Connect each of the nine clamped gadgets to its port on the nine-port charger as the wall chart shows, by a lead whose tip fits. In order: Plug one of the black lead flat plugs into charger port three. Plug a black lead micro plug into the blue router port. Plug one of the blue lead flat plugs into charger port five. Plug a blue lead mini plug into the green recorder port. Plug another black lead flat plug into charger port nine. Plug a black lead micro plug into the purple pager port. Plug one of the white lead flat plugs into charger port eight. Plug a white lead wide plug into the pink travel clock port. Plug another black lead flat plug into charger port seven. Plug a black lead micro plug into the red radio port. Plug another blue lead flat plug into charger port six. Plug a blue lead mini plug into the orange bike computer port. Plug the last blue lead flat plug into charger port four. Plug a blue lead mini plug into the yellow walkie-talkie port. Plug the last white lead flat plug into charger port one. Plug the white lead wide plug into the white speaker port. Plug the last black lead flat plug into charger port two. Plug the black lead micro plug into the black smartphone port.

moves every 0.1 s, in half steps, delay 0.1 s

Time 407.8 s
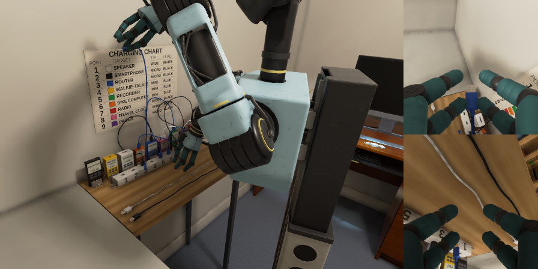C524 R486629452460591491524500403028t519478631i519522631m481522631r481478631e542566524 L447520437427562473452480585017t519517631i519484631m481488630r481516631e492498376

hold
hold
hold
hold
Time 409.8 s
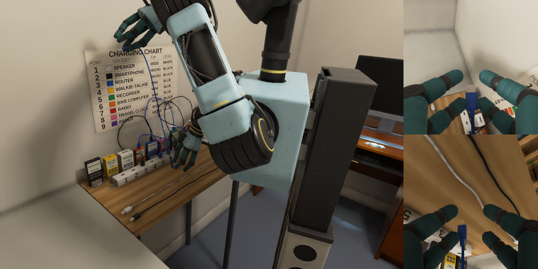C524 R486629452460591491524500403028t519478631i519522631m481522631r481478631e542566524 L447520437427562473452480585017t519517631i519484631m481488630r481516631e492498376

hold
hold
hold
hold
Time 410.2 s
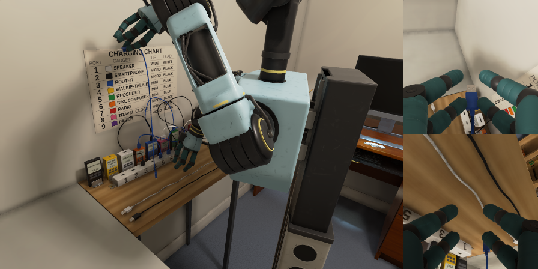C524 R486629452460591491524500403028t519478631i519522631m481522631r481478631e542566524 L447520437427562473452480585017t519517631i519484631m481488630r481516631e492498376

hold
hold
hold
hold
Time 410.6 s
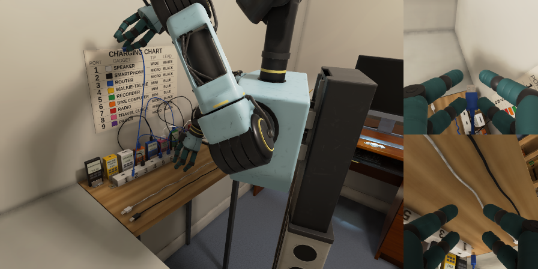C524 R486629452460591491524500403028t519478631i519522631m481522631r481478631e542566524 L447520437427562473452480585017t519517631i519484631m481488630r481516631e492498376

hold
hold
hold
hold
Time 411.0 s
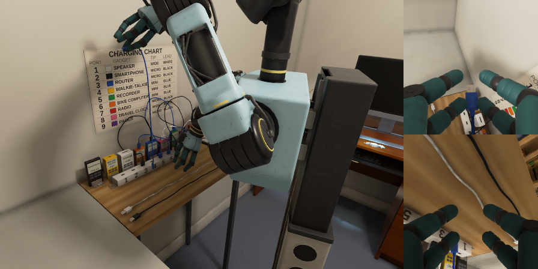C524 R486629452460591491524500403028t519478631i519522631m481522631r481478631e542566524 L447520437427562473452480585017t519517631i519484631m481488630r481516631e492498376

hold
hold
hold
hold
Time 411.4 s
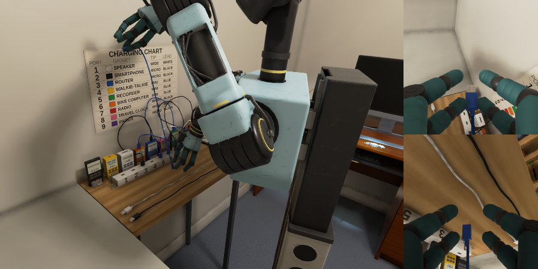C524 R486629452460591491524500403028t519478631i519522631m481522631r481478631e542566524 L447520437427562473452480585017t519517631i519484631m481488630r481516631e492498376

hold
hold
hold
hold
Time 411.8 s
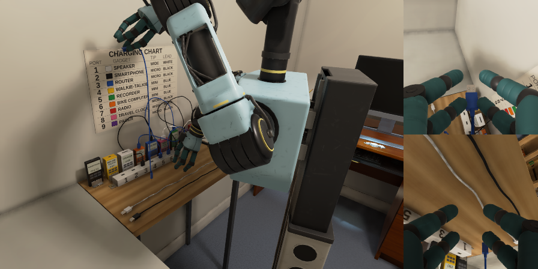C524 R486629452460591491524500403028t519478631i519522631m481522631r481478631e542566524 L447520437427562473452480585017t519517631i519484631m481488630r481516631e492498376

hold
hold
hold
hold
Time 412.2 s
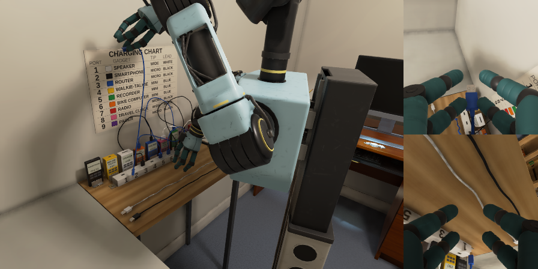C524 R486629452460591491524500403028t519478631i519522631m481522631r481478631e542566524 L447520437427562473452480585017t519517631i519484631m481488630r481516631e492498376

hold
hold
hold
hold
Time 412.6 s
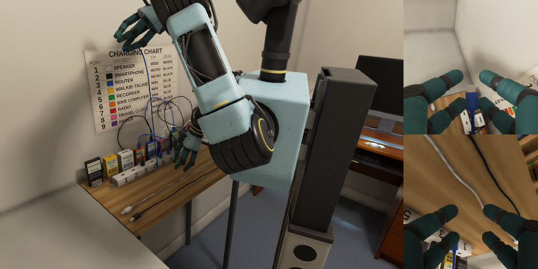C524 R486629452460591491524500403028t519478631i519522631m481522631r481478631e542566524 L447520437427562473452480585017t519517631i519484631m481488630r481516631e492498376

hold
hold
hold
hold
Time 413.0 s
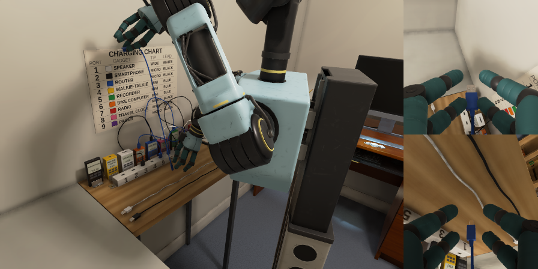C524 R486629452460591491524500403028t519478631i519522631m481522631r481478631e542566524 L447520437427562473452480585017t519517631i519484631m481488630r481516631e492498376

hold
hold
hold
hold
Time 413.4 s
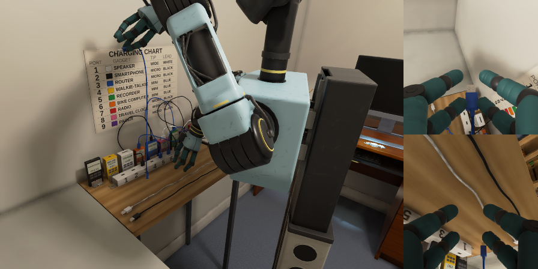C524 R486629452460591491524500403028t519478631i519522631m481522631r481478631e542566524 L447520437427562473452480585017t519517631i519484631m481488630r481516631e492498376

hold
hold
hold
hold
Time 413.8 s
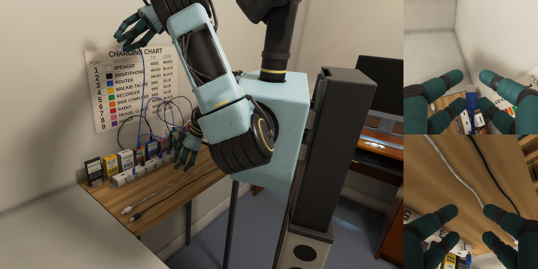C524 R486629452460591491524500403028t519478631i519522631m481522631r481478631e542566524 L447520437427562473452480585017t519517631i519484631m481488630r481516631e492498376

hold
hold
hold
hold
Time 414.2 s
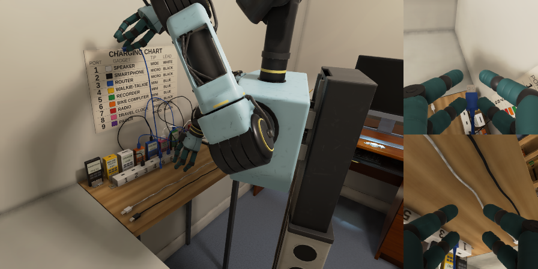C524 R486629452460591491524500403028t519478631i519522631m481522631r481478631e542566524 L447520437427562473452480585017t519517631i519484631m481488630r481516631e492498376

hold
hold
hold
hold
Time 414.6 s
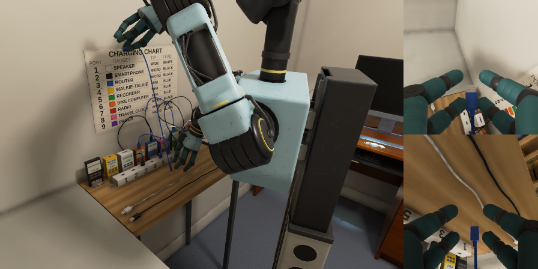C524 R486629452460591491524500403028t519478631i519522631m481522631r481478631e542566524 L447520437427562473452480585017t519517631i519484631m481488630r481516631e492498376

hold
hold
hold
hold
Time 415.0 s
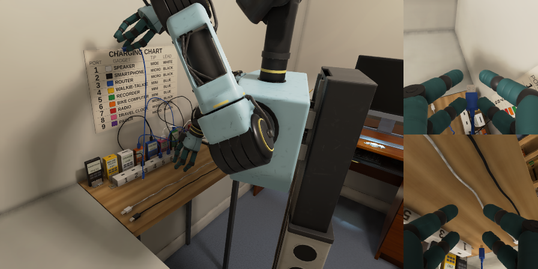C524 R486629452460591491524500403028t519478631i519522631m481522631r481478631e542566524 L447520437427562473452480585017t519517631i519484631m481488630r481516631e492498376

hold
hold
hold
hold
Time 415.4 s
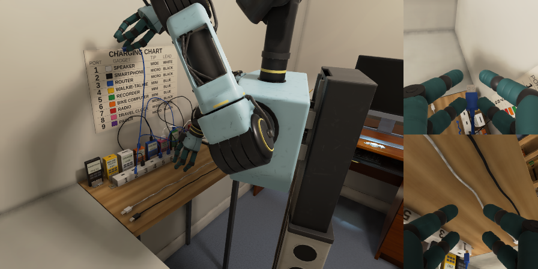C524 R486629452460591491524500403028t519478631i519522631m481522631r481478631e542566524 L447520437427562473452480585017t519517631i519484631m481488630r481516631e492498376

hold
hold
hold
hold
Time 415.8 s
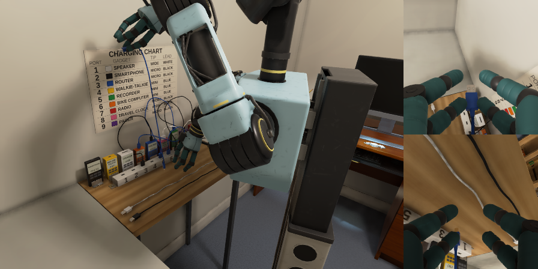C524 R486629452460591491524500403028t519478631i519522631m481522631r481478631e542566524 L447520437427562473452480585017t519517631i519484631m481488630r481516631e492498376

hold
hold
hold
hold
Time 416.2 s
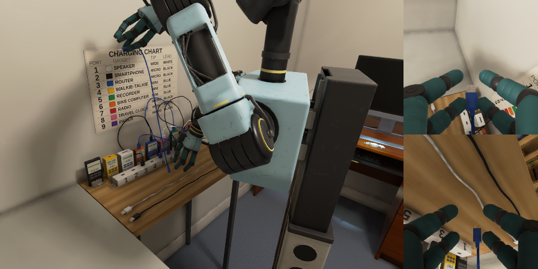C524 R486629452460591491524500403028t519478631i519522631m481522631r481478631e542566524 L447520437427562473452480585017t519517631i519484631m481488630r481516631e492498376

hold
hold
hold
hold
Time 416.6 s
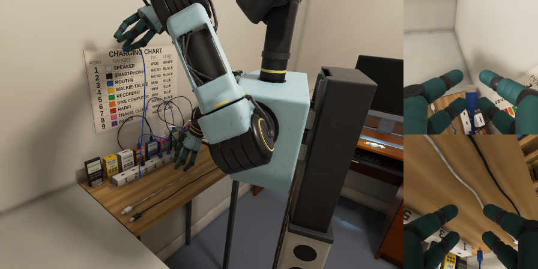C524 R486629452460591491524500403028t519478631i519522631m481522631r481478631e542566524 L447520437427562473452480585017t519517631i519484631m481488630r481516631e492498376

hold
hold
hold
hold
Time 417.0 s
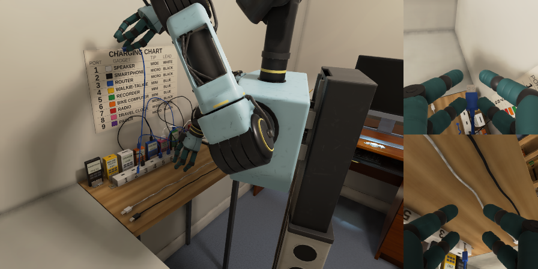C524 R486629452460591491524500403028t519478631i519522631m481522631r481478631e542566524 L447520437427562473452480585017t519517631i519484631m481488630r481516631e492498376

hold
hold
hold
hold
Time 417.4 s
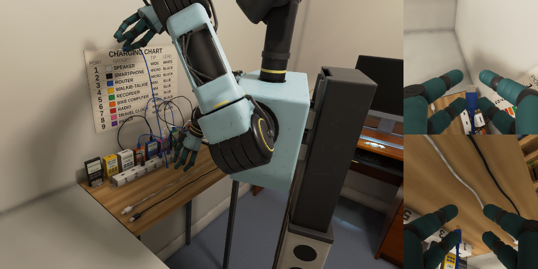C524 R486629452460591491524500403028t519478631i519522631m481522631r481478631e542566524 L447520437427562473452480585017t519517631i519484631m481488630r481516631e492498376

hold
hold
hold
hold
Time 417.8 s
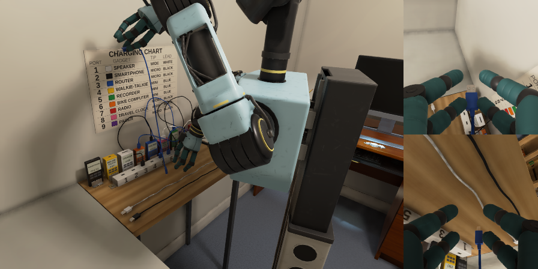C524 R486629452460591491524500403028t519478631i519522631m481522631r481478631e542566524 L447520437427562473452480585017t519517631i519484631m481488630r481516631e492498376

hold
hold
hold
hold
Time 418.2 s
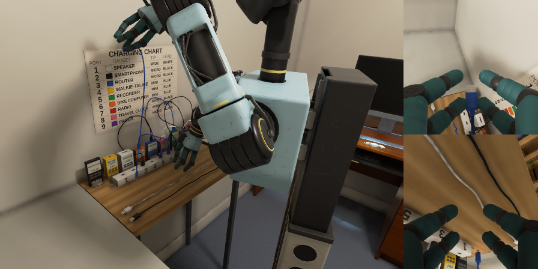C524 R486629452460591491524500403028t519478631i519522631m481522631r481478631e542566524 L447520437427562473452480585017t519517631i519484631m481488630r481516631e492498376

hold
hold
hold
hold
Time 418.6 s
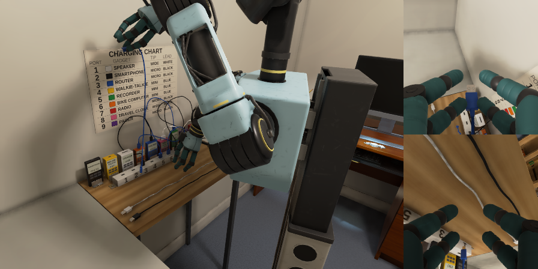C524 R486629452460591491524500403028t519478631i519522631m481522631r481478631e542566524 L447520437427562473452480585017t519517631i519484631m481488630r481516631e492498376

hold
hold
hold
hold
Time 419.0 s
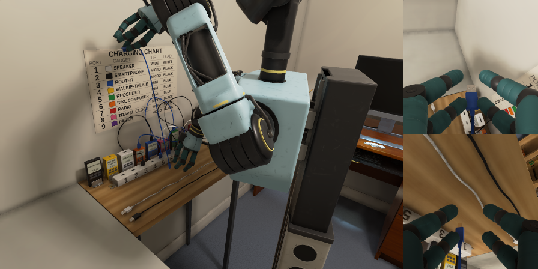C524 R486629452460591491524500403028t519478631i519522631m481522631r481478631e542566524 L447520437427562473452480585017t519517631i519484631m481488630r481516631e492498376

hold
hold
hold
hold
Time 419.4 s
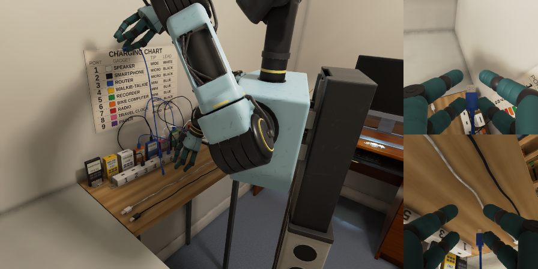C524 R486629452460591491524500403028t519478631i519522631m481522631r481478631e542566524 L447520437427562473452480585017t519517631i519484631m481488630r481516631e492498376

hold
hold
hold
hold
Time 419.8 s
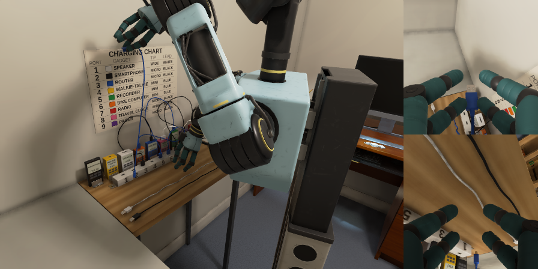C524 R486629452460591491524500403028t519478631i519522631m481522631r481478631e542566524 L447520437427562473452480585017t519517631i519484631m481488630r481516631e492498376

hold
hold
hold
hold
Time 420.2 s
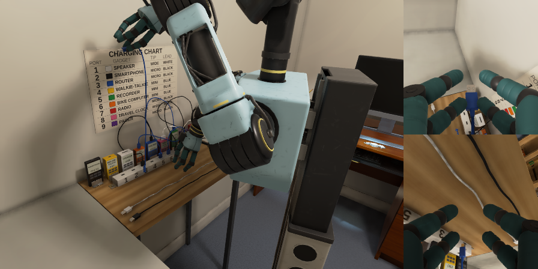C524 R486629452460591491524500403028t519478631i519522631m481522631r481478631e542566524 L447520437427562473452480585017t519517631i519484631m481488630r481516631e492498376

hold
hold
hold
hold
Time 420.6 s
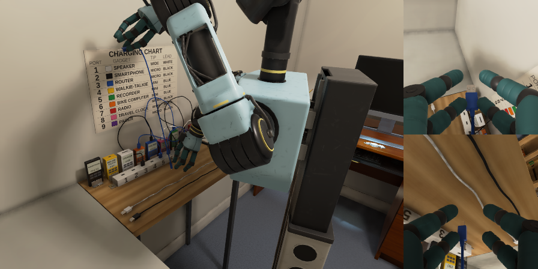C524 R486629452460591491524500403028t519478631i519522631m481522631r481478631e542566524 L447520437427562473452480585017t519517631i519484631m481488630r481516631e492498376

hold
hold
hold
hold
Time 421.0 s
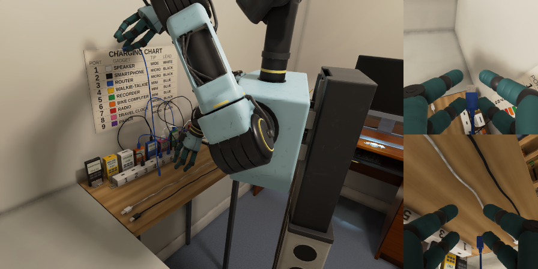C524 R486629452460591491524500403028t519478631i519522631m481522631r481478631e542566524 L447520437427562473452480585017t519517631i519484631m481488630r481516631e492498376

hold
hold
hold
hold
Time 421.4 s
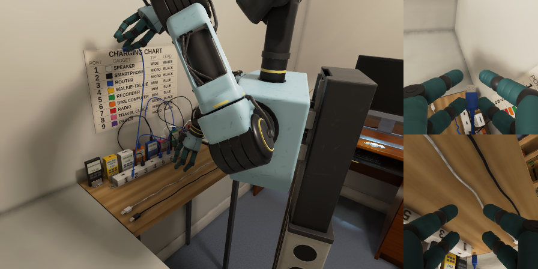C524 R486629452460591491524500403028t519478631i519522631m481522631r481478631e542566524 L447520437427562473452480585017t519517631i519484631m481488630r481516631e492498376

hold
hold
hold
hold
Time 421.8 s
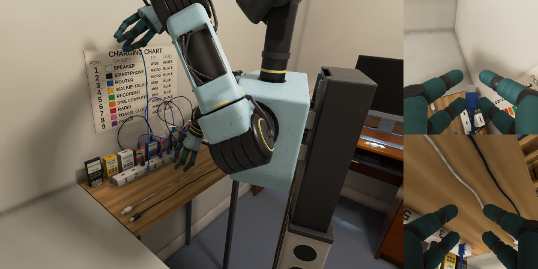C524 R486629452460591491524500403028t519478631i519522631m481522631r481478631e542566524 L447520437427562473452480585017t519517631i519484631m481488630r481516631e492498376

hold
hold
hold
hold
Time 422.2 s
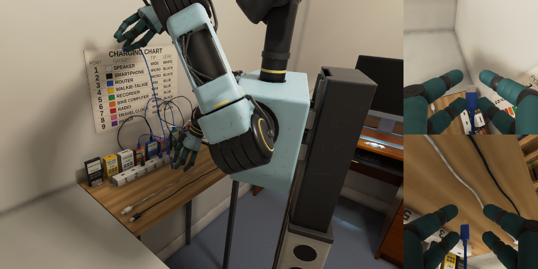C524 R486629452460591491524500403028t519478631i519522631m481522631r481478631e542566524 L447520437427562473452480585017t519517631i519484631m481488630r481516631e492498376

hold
hold
hold
hold
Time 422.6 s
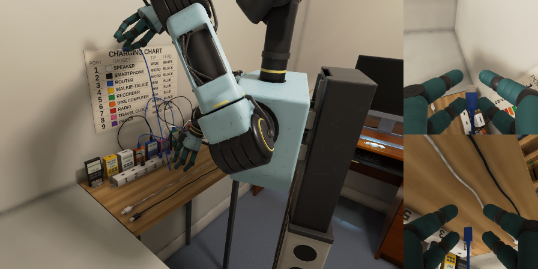C524 R486629452460591491524500403028t519478631i519522631m481522631r481478631e542566524 L447520437427562473452480585017t519517631i519484631m481488630r481516631e492498376

hold
hold
hold
hold
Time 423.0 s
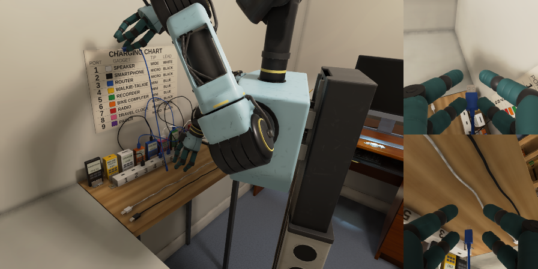C524 R486629452460591491524500403028t519478631i519522631m481522631r481478631e542566524 L447520437427562473452480585017t519517631i519484631m481488630r481516631e492498376

hold
hold
hold
hold
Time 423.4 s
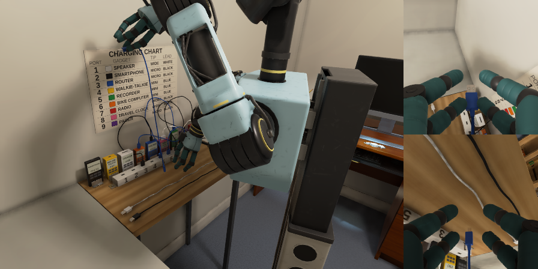C524 R486629452460591491524500403028t519478631i519522631m481522631r481478631e542566524 L447520437427562473452480585017t519517631i519484631m481488630r481516631e492498376

hold
hold
hold
hold
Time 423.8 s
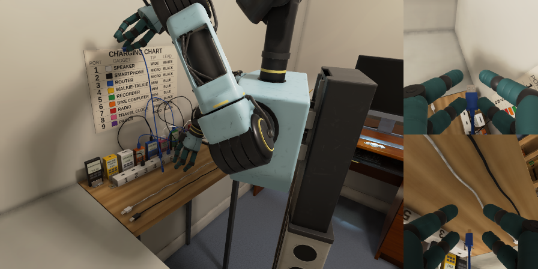C524 R486629452460591491524500403028t519478631i519522631m481522631r481478631e542566524 L447520437427562473452480585017t519517631i519484631m481488630r481516631e492498376

hold
hold
hold
hold
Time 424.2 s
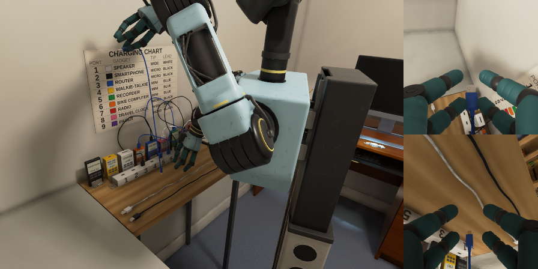C524 R486629452460591491524500403028t519478631i519522631m481522631r481478631e542566524 L447520437427562473452480585017t519517631i519484631m481488630r481516631e492498376

hold
hold
hold
hold
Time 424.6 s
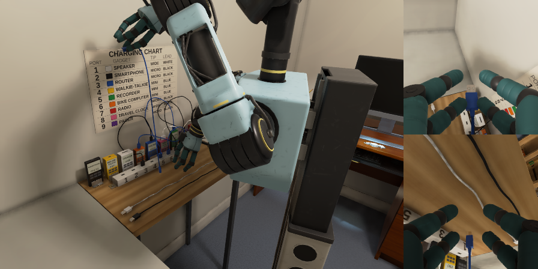C524 R486629452460591491524500403028t519478631i519522631m481522631r481478631e542566524 L447520437427562473452480585017t519517631i519484631m481488630r481516631e492498376

hold
hold
hold
hold
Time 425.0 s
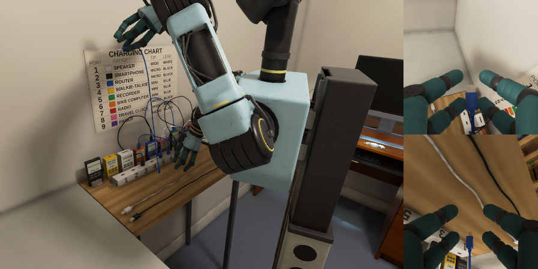C524 R486629452460591491524500403028t519478631i519522631m481522631r481478631e542566524 L447520437427562473452480585017t519517631i519484631m481488630r481516631e492498376

hold
hold
hold
hold
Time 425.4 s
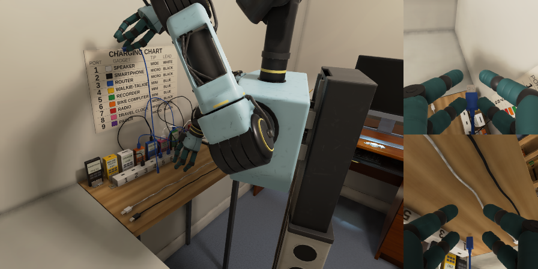C524 R486629452460591491524500403028t519478631i519522631m481522631r481478631e542566524 L447520437427562473452480585017t519517631i519484631m481488630r481516631e492498376

hold
hold
hold
hold
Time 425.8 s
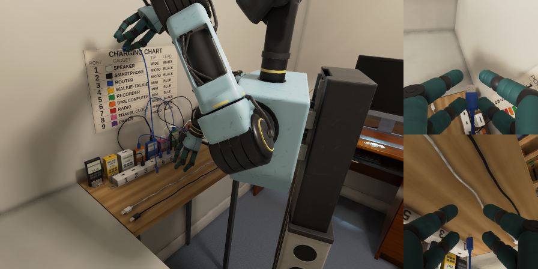C524 R486629452460591491524500403028t519478631i519522631m481522631r481478631e542566524 L447520437427562473452480585017t519517631i519484631m481488630r481516631e492498376

hold
hold
hold
hold
